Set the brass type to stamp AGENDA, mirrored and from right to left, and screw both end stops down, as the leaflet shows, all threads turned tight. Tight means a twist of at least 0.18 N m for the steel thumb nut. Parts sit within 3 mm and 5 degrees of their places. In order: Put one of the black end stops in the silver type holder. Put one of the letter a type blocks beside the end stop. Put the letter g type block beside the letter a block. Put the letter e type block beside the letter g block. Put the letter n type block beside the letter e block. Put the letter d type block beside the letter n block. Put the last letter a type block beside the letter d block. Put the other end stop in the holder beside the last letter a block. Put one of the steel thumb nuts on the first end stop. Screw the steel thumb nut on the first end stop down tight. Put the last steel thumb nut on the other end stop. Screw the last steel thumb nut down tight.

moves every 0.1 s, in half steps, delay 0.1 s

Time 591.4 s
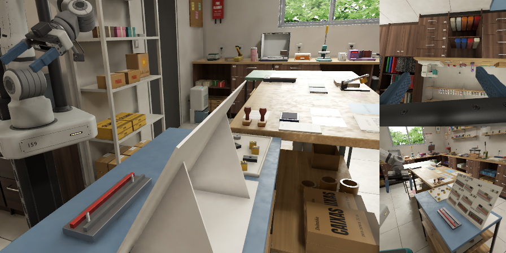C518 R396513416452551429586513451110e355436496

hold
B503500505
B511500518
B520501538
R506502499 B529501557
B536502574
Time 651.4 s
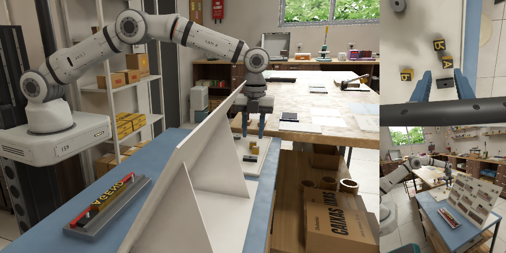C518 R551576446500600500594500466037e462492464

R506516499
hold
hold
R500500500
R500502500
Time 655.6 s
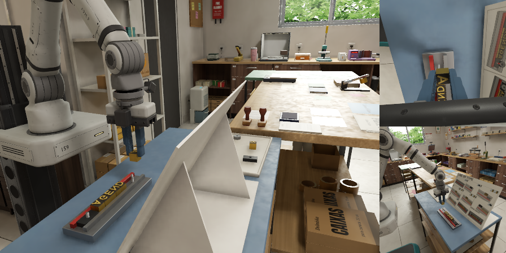C518 R465570401501600500594499465021e413451448

R490532478498502501500
R499518494
R501504497500500500500
hold
hold
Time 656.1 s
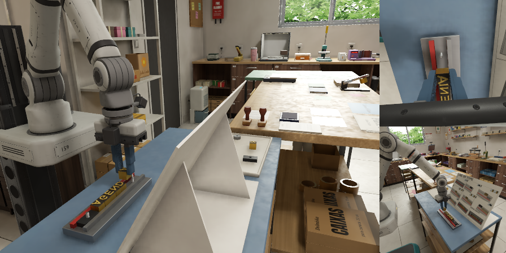C518 R461577395500600500593500464021e414454442

R500504500
R498510501
R498518501
R500522500
R500522500
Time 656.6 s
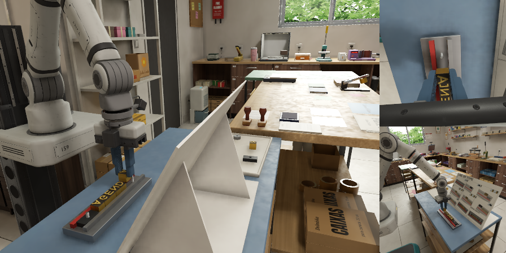C518 R461578395500600500593500465021e415455441

R500520500
R499514498
R498510497
R498504497
hold
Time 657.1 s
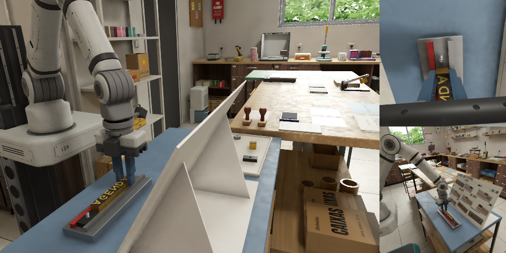C518 R460583395500600500593500465021e417457439

hold
R499502498500500500513
hold
hold
hold
hold
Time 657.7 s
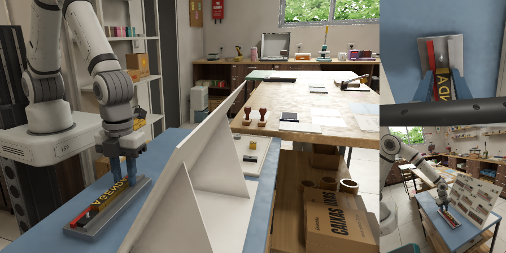C518 R460584394500600500593500464034e417457439

hold
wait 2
R500486500
R502472503500502500503
R513456518500508500500
R527448538500516500500
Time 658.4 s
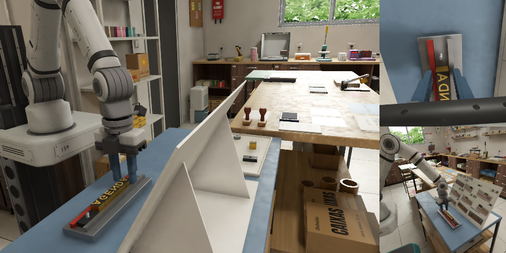C518 R461581395500600500593500464037e416456440

R548454562500528500500
R565466583500538500500
R576480590500546500500
R582486589502550499500
R585492585502554499500
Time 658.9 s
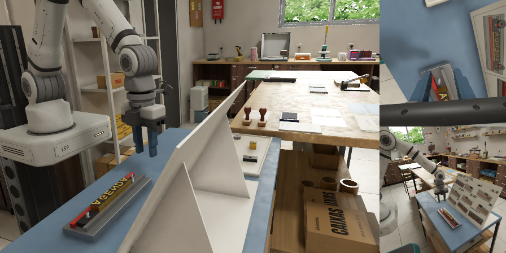C518 R474571411500600499580499440037e418451452

R588496578502556499500
R591498572502558499500
R596500564502560499500
R603500553502558499500
R609502543502558499500
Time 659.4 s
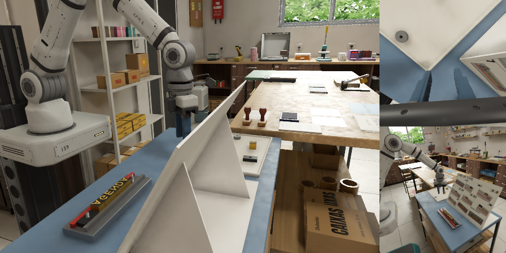C518 R495569430500600500544499410037e430456460

R613504526502556499500
R615506511500554500500
R618510496500550500500
R613518487502544499500
R595530479501534497500
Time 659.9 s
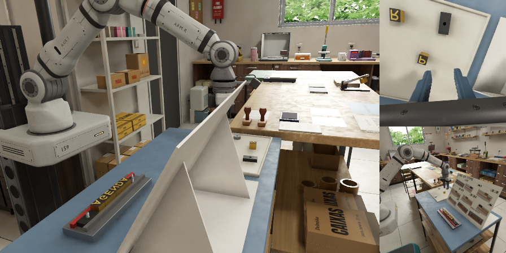C518 R525570437500600500494500400037e449473461

R572538476499526498500
R544536484499516498500
R520530491
R504514495
R499504498
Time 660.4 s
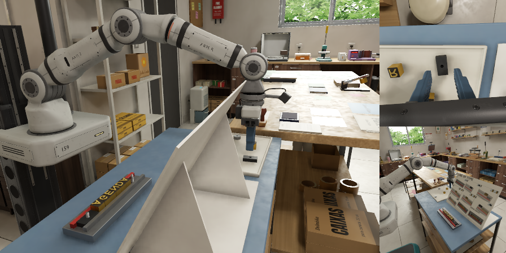C518 R545579433500600500469500405037e460492458

hold
hold
R501508502500498500500
R500520504500496500500
R500532504
